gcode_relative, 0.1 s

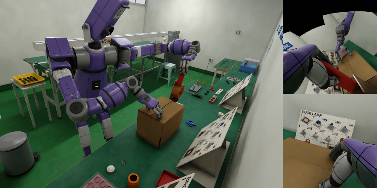R 388 214 1012, -5 43 -90, 96 26 7, 73, tips 17 3 124, 21 91 126, 4 92 125, -11 92 121. L 314 490 1185, 26 -30 -92, -25 90 -36, 17, tips 20 -23 125, 24 -56 125, 3 -55 126, -12 -46 120. Base. Camera 956 -329 1522, -70 54 -46, 57 82 8

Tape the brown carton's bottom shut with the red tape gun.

T1 G91 G1 X0.0 Y0.0 Z0.0 A0.0 B0.0 C0.0 S73.9
T2 G91 G1 X2.9 Y1.3 Z-0.7 A0.0 B0.0 C0.0 S1.8
T2 M100 (thumb) -0.4 1.5 0.5
T2 M100 (index) 0.2 1.6 -0.9
